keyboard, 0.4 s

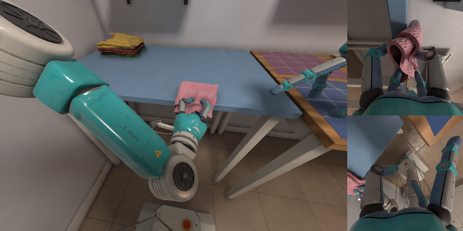R 290 140 172, -1 100 1, -17 1 -99, 41, tips 0 -27 123, 92 0 112, 0 27 123, -96 0 108. L 69 234 265, 33 3 94, -66 -70 26, 14, tips 0 24 123, 36 0 123, 0 -3 126, -22 0 124. Base. Head 9 46. Camera 1031, 0 72 70, 100 0 0

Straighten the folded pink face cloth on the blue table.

L> a1 r2 x14 thumb 0 -11 -9 index -17 0 -11 middle 0 14 -15 ring 14 0 -14
